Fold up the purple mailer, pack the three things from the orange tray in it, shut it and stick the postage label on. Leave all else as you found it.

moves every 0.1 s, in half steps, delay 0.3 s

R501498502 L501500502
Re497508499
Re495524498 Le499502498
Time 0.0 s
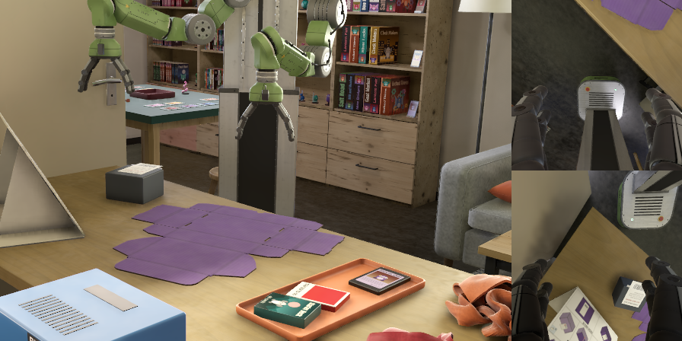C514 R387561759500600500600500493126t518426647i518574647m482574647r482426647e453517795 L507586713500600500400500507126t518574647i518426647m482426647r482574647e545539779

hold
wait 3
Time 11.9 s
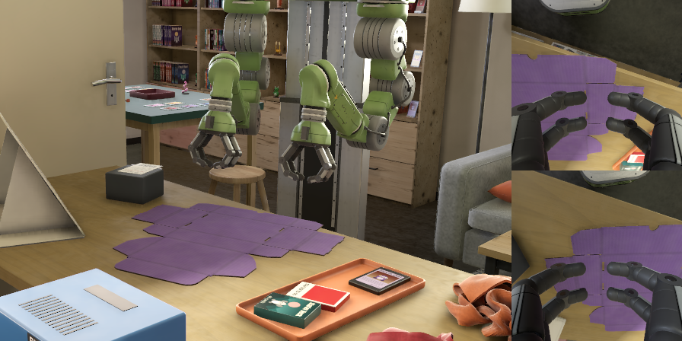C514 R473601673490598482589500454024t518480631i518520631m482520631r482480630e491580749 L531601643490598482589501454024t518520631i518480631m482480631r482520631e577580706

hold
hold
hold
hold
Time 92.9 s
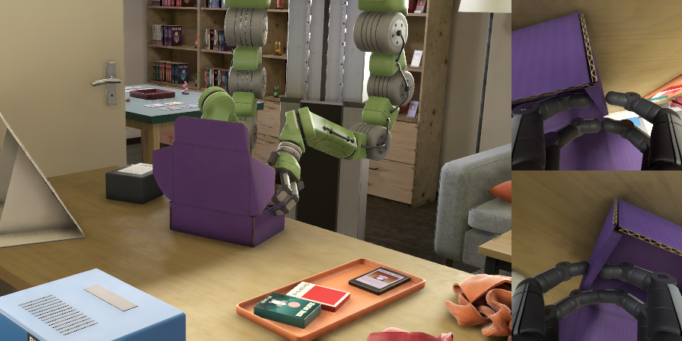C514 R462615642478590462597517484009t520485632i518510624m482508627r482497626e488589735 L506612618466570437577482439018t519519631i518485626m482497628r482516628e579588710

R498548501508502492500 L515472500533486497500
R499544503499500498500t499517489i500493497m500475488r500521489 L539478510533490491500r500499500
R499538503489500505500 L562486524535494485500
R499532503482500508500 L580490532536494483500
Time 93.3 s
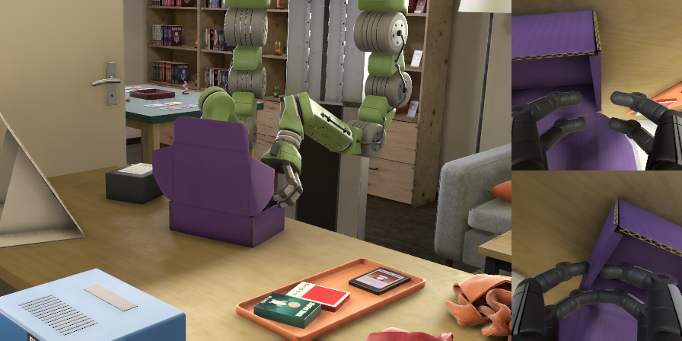C514 R462615642478590462597517484009t520485632i518510624m482508627r482497626e488589735 L508607618471579446584494446032t519524631i518476630m482478630r482524631e574585704

R499526503478498509500 L586490534536494483500
R499520503476498510500i500493497m500475484r500521485 L578490530532496482500
R501514502474500511500 L563492526529498486500
R501508502472498512500 L537496517518498490500
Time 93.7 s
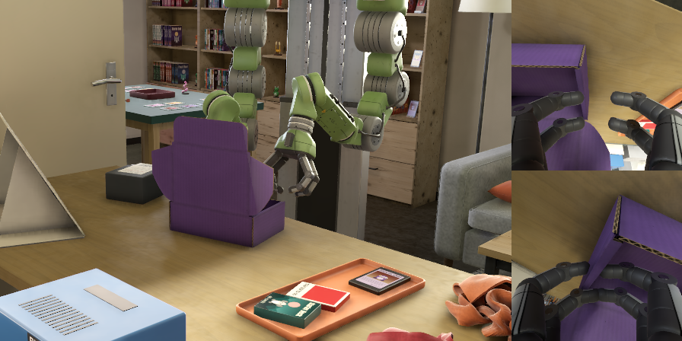C514 R462615642472584453596522482009t519486632i518510624m482507630r482497629e490591742 L520603623480591464587499450031t519524631i518477630m482477631r482523631e573580700

R501504502472498512500 L516500506
R503502501482498508500t500515491i500488495m500474482r500523483
Ri500486494m500473482r500524482
hold
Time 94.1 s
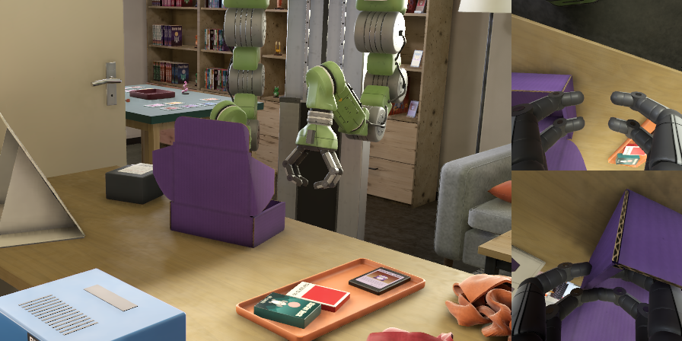C514 R461615642465571438594527479009t519488630i518513625m482506631r482497631e492594754 L533601629489598482588501452031t519524631i518477630m482477631r482523631e575573700

R501504502
hold
Rt499514490i500485492m500474480
L503502503
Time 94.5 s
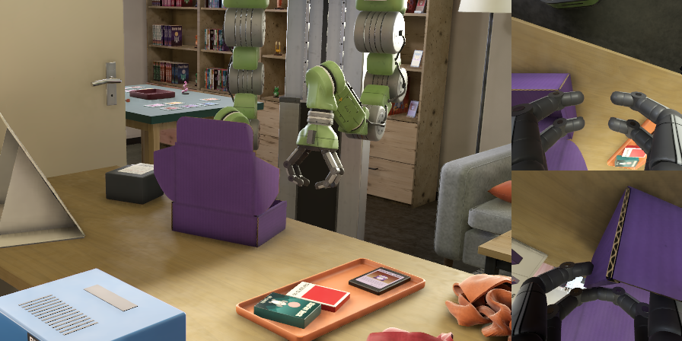C514 R461614642464564433593529477008t519490631i518514626m482505632r482496632e492594758 L534601629490598482588500453031t519524631i518477630m482477631r482523631e575573700

L504500505
L504500505
hold
hold
hold
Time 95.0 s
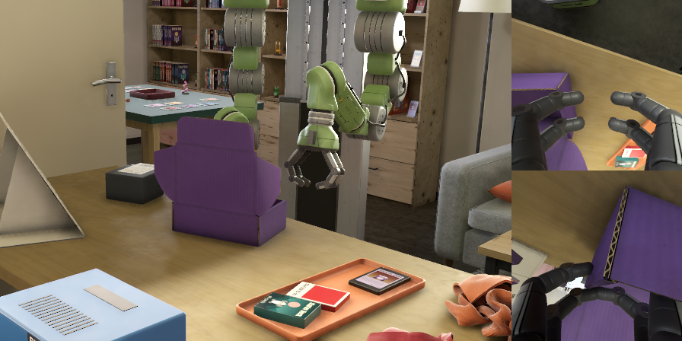C514 R461614642464564433593529477008t519490631i518514626m482505632r482496632e492594758 L534601629490598482588500453031t519524631i518477630m482477631r482523631e575573700

R501502502499500498500t500508495i500492496m500485491r500514491
R499500503500502496500t501500500i500499500m500499500r500501500
R499500503502504495500t500499500i500501500m500501500r500499500
R498498501502504495500t500498500i500502500r500498500
R496494502501506491500t500498500i500503500m500500499r500498500
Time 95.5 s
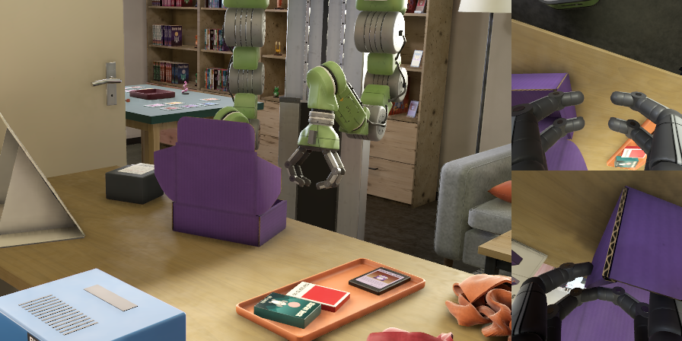C514 R461614642464565433593528477008t519490631i518514626m482506633r482496632e492594758 L534601629490598482588500453031t519524631i518477630m482477631r482523631e575573700

R496490502499510487500t500497499i500503500m500501499r500497500
R496484502499512487500t500492499i500510502m500510498r500488499
R496482502499512487500t499487499i500515504m500515498r500481499
R496478502502512484500t499487500r500480499
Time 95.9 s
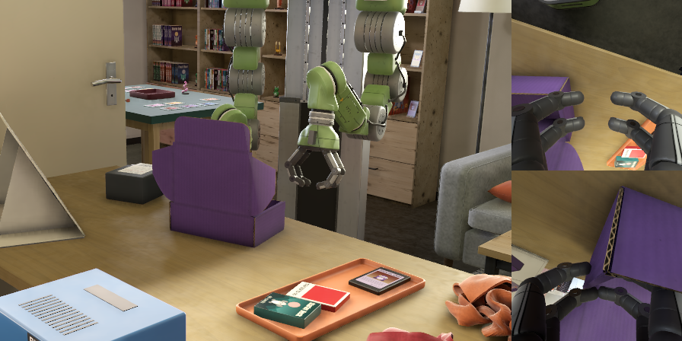C514 R461614642465568435594523473013t519486632i518516626m482508633r482494632e492594756 L534601629490598482588500453031t519524631i518477630m482477631r482523631e575573700

R496476502508514482500t499491500i500507502r500482499
R494470502514516477500t500501500i500501501r500495500
R492464508518518475500t500505499i500497500r500501500
R491468530521514478500i500496500r500504500
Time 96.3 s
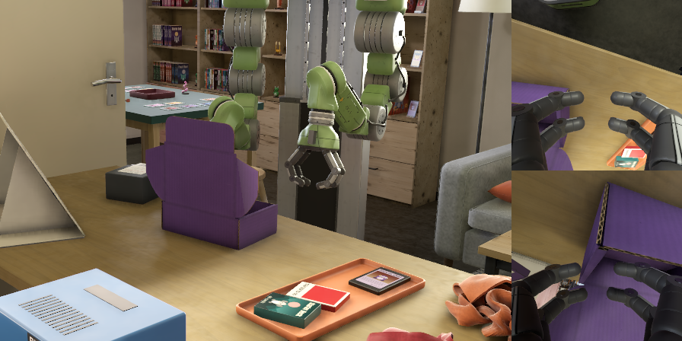C514 R460610643467572439593513465041t518473631i518529630m482521631r482477631e492593753 L534601629490598482588500453031t519524631i518477630m482477631r482523631e575573700

R490476554525508481500i500495500r500503500
R487482579525504483500i500495500
R484484591528504484500
R482484596528504484500
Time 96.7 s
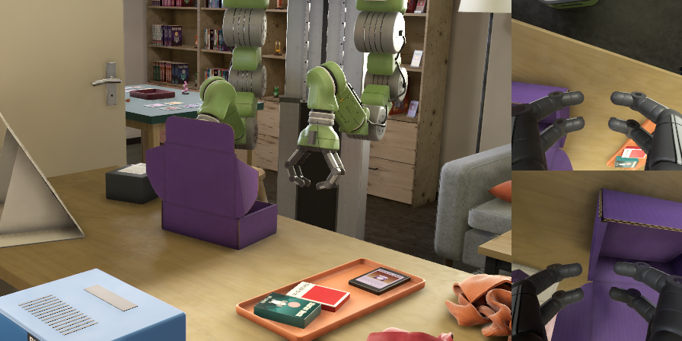C514 R458604647474584452590503456035t518476630i518527630m482523631r482476630e490590743 L534601629490598482588500453031t519524631i518477630m482477631r482523631e575573700

R483486594528504484500
R486488586526504485500
R489490572523504488500
R492494544515502494500
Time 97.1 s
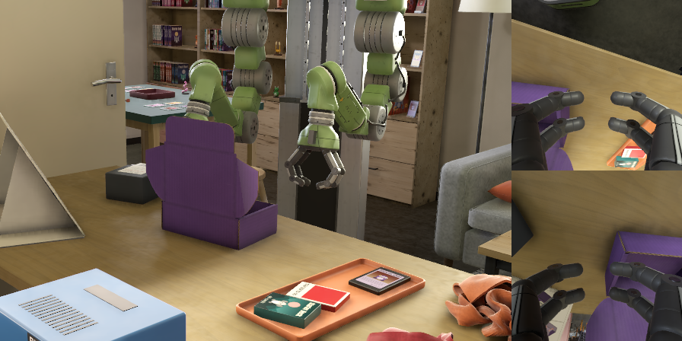C514 R456601665484593468589500454031t518477630i518523630m482523631r482477630e489586744 L534601629490598482588500453031t519524631i518477630m482477631r482523631e575573700

hold
R500500504
Re503484503
hold
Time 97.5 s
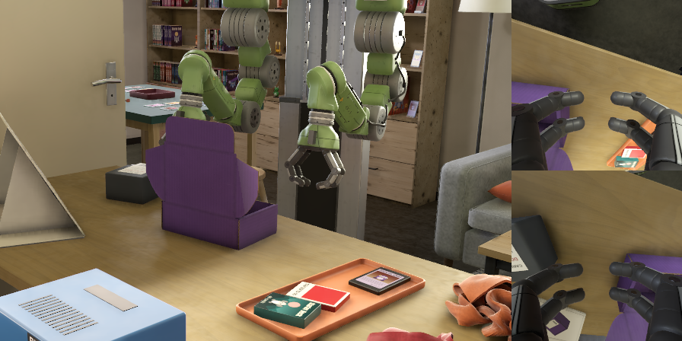C514 R454599678490598480588499452030t518477630i518523630m482523631r482477630e490579748 L534601629490598482588500453031t519524631i518477630m482477631r482523631e575573700

hold
R501498502500500500500 L501498502
R501490502e501482502 L501488502e499486498
R501472502e501466502 L501472502e500468500
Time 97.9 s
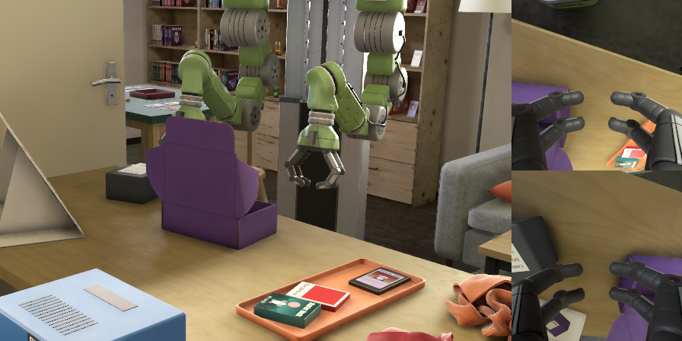C514 R454599678490598481588500452030t518477630i518523630m482523631r482477630e490577749 L534601629490598482588500453031t519524631i518477630m482477631r482523631e575573700

R501456502e500454500 L501456502e500452500
R501450502e500450500 L501450502e500448500
R501450502e500450500 L503450501e499450498
R501460502e500460500 L503460501e499460498
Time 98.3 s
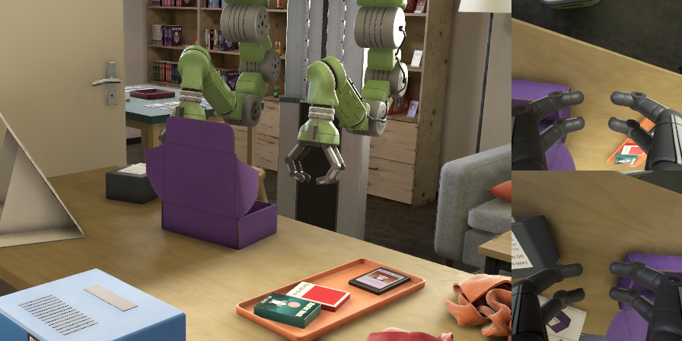C514 R454595678490598481588500452030t518477630i518523630m482523631r482477630e490574749 L534597629490598482588500453031t519524631i518477630m482477631r482523631e575570700

R501478502 L501478502
hold
L501498502
hold
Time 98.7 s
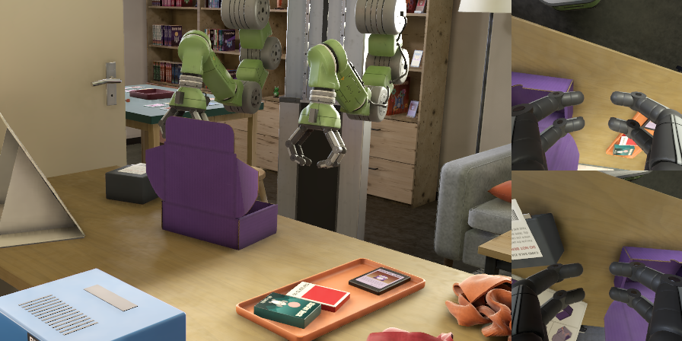C514 R454586678490598481588500452030t518477630i518523630m482523631r482477630e490564749 L534588629490598482588500453031t519524631i518477630m482477631r482523631e575560701

hold
hold
B501502499
B503508495
B507516489
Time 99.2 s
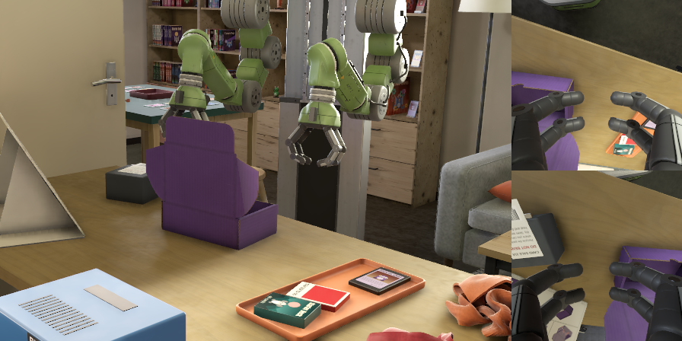C514 R454586678490598481588500452030t518477630i518523630m482523631r482477630e490563749 L534588629490598482588500453031t519524631i518477630m482477631r482523631e575559701

R506498498 B511525482
B515533477
B518540472
B521546468
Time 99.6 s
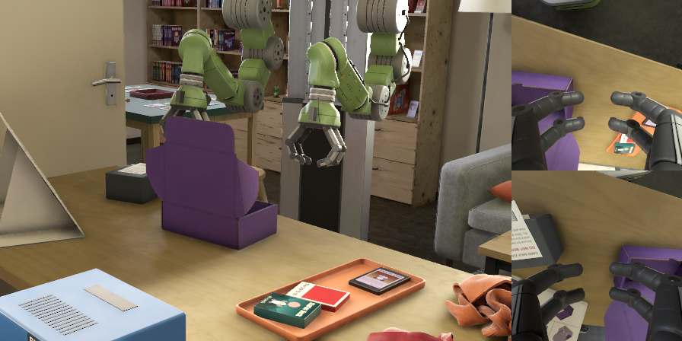C514 R455586677490598481587499451030t518477630i518523630m482523631r482477630e493563747 L534587627490598482587500451031t519524631i518477630m482477631r482523631e577559698

B524552464
B527557461
B529560458
B530563456
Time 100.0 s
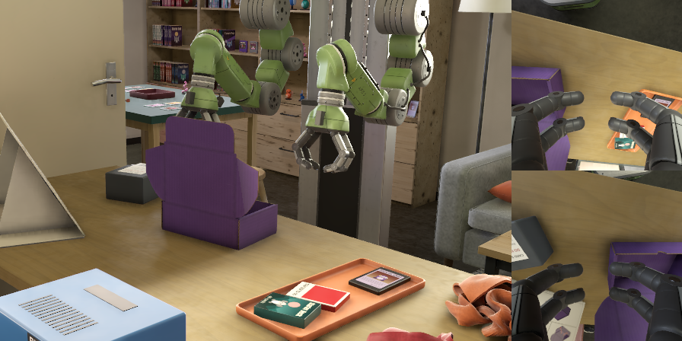C514 R462586670488598482582500443030t518477630i518523630m482523631r482477630e504563739 L537588613489598483583500444031t519524631i518477630m482477631r482523631e584560683

B531565454
B531566454
B531566454
B530564455
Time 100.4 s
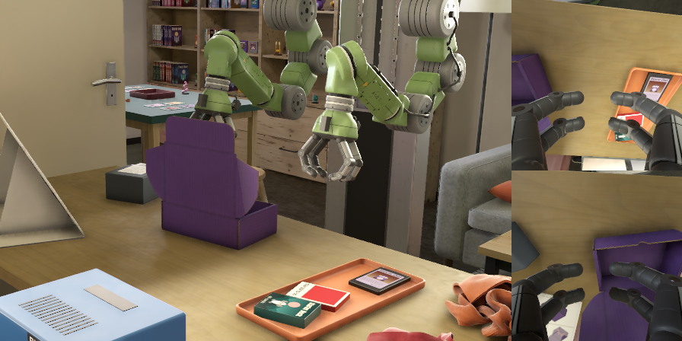C514 R471586660486598484575500434030t518477630i518523630m482523631r482477630e521563723 L539588594487598485575500434031t519524631i518477630m482477631r482523631e594559658

B530562456
B528558459
B525554462
B522548466
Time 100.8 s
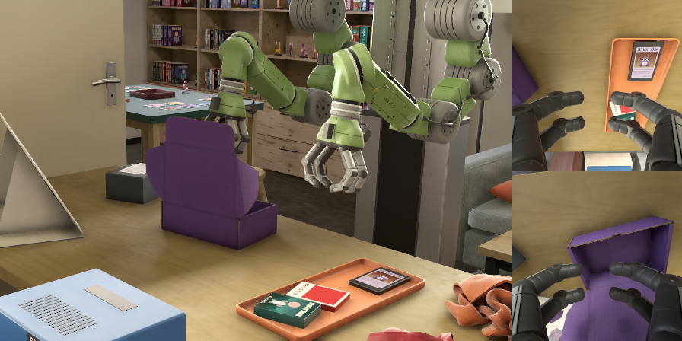C514 R480586647484598486565500424030t518477630i518523630m482523631r482477630e537563703 L538588573485598487565500424031t519524631i518477630m482477631r482523631e601559629

B520543470
B517536475
B513529480
B509520486
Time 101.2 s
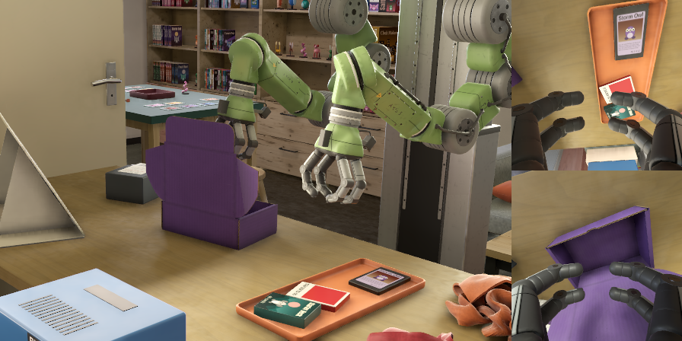C514 R485586636483598488557500418030t518477630i518523630m482523631r482477630e549563686 L535588556483598489557500418031t519524631i518477630m482477631r482523631e603559605

B505512492
hold
hold
hold
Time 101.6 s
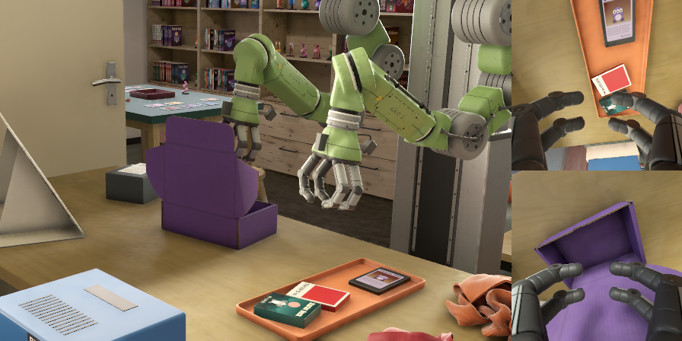C514 R487586630482598489552500415030t518477630i518523630m482523631r482477630e554563675 L532588548483598490553500415031t519524631i518477630m482477631r482523631e603559591

hold
hold
hold
hold
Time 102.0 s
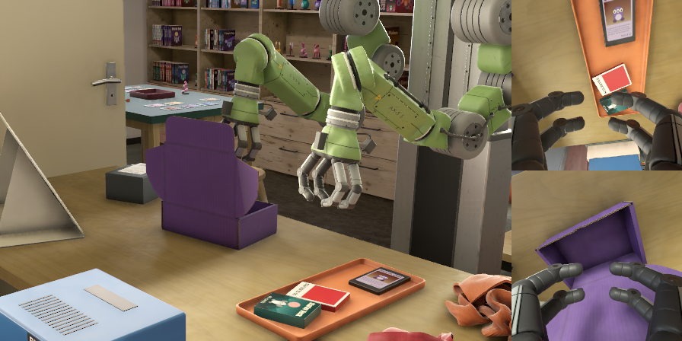C514 R487586631482598489552500415030t518477630i518523630m482523631r482477630e554563674 L532588549483598489552500415031t519524631i518477630m482477631r482523631e604559590

hold
hold
Li500499501m500499501r500501501
Lt500507507i500492508m500492508r500508508
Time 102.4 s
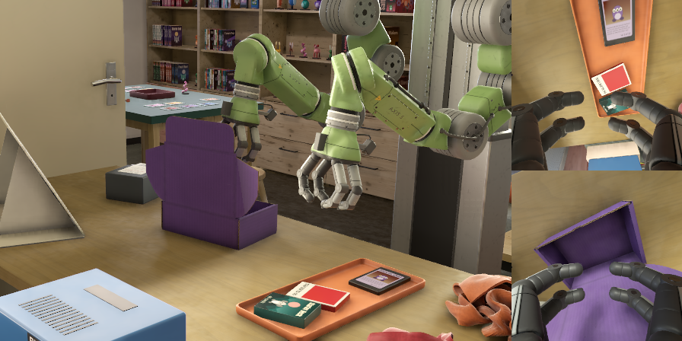C514 R487586631482598489552500415030t518477630i518523630m482523631r482477630e554563674 L532588548483598489552500415031t519524631i518477630m482477631r482523631e603559590

Lt500522515i500475516m500474516r500525516
Lt499539515i500462515m500461515r500538515
Lt499541508i500459508m500459508r500541508
hold
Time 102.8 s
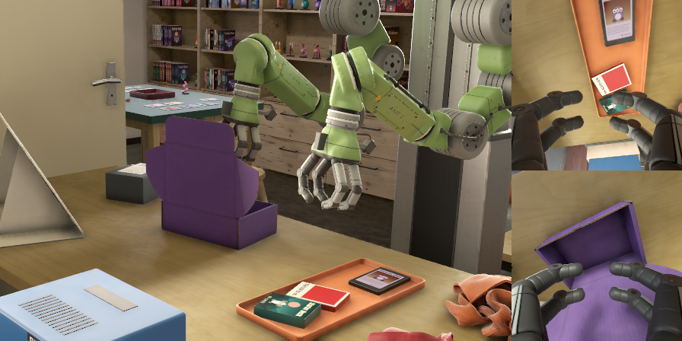C514 R487586631482598489552500415030t518477630i518523630m482523631r482477630e554563674 L532588549483598489552500415039t519527635i518472635m482473635r482528636e603559590

Lt500514499i500485499m500486499r500514499
Lr500504499
hold
R493500505500498500500 L507504501502498499500t500494500i500504500m500504500r500497500
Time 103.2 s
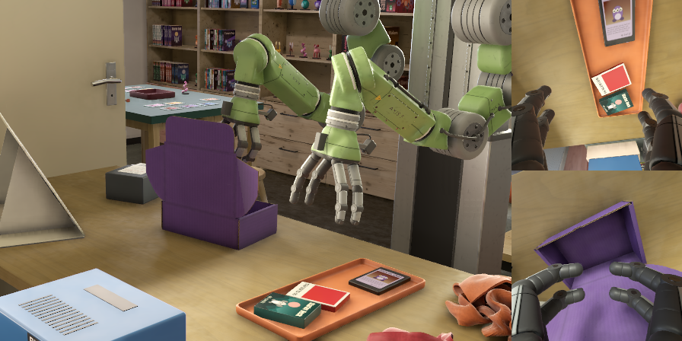C514 R487586631482598489552500415030t518477630i518523630m482523631r482477630e554563674 L532588548483598489552500415126t518571647i518429647m482429647r482572647e603559590

R472498516500492500500 L526514506503494497500t500488500i500510500m500510500r500491500
R448498532500486500500e477486492 L548528510506490493500t500489500i500512500m500511500r500489500e514506507
R429498549500482500500 L567542515508486488500t500491499i500510499m500510499r500490499
R422500563500478500500 L580550516510482487500t500494499i500510499m500510499r500490499
R425498575501474502500 L586552518511480485500t500495499i500511499m500510499r500489499
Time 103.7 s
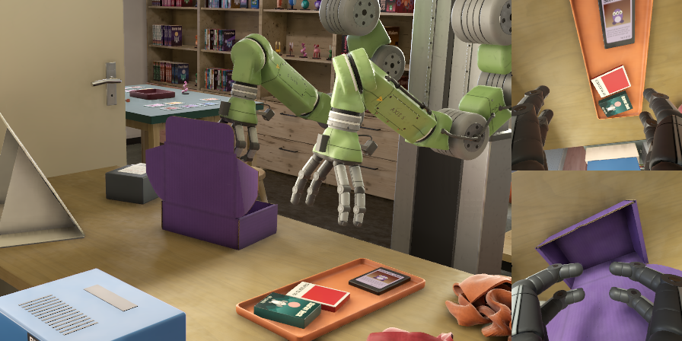C514 R485586632483598488554500416030t518477630i518523630m482523631r482477630e553563674 L534589549484598490554500416122t518568647i518430647m482431647r482570647e605560590

R432498582501472502500 L579548519509482485500t500495500i500505500m500505500r500495500
R437498589501472502500 L570540516508486488500t500494500i500506500m500505500r500494500
R443498587501474502500 L553530513507488491500t500502501i500504501m500504501r500496501
R451498575501478502500 L528516506t500495501i500517500m500516500r500483500
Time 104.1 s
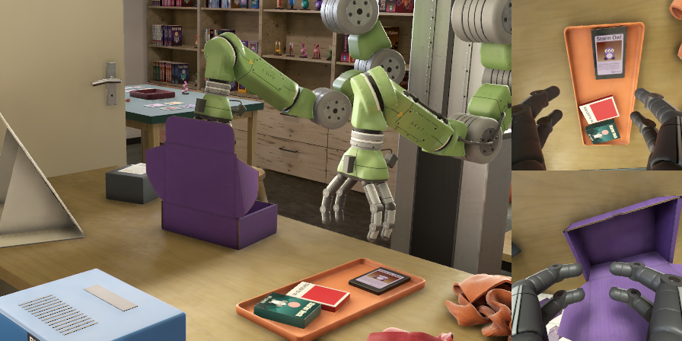C514 R469586644485598486567499426030t518477630i518523630m482523631r482477630e545559672 L550599552493600495564501423097t518558646i518444646m482444646r482556646e614563596

R463498557501484502500 Lt501500500i500501500m500502500r500499500
R480498530 Lt500495500
hold
Re502504499 Lt500498500e501492502
